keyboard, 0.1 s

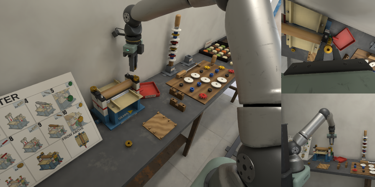R -26 368 666, 0 100 0, 36 0 93, 25. Base. Camera 569, 1 62 78, 100 -2 0

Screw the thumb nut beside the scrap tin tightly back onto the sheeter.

> a9 f4 w1 q3 x25
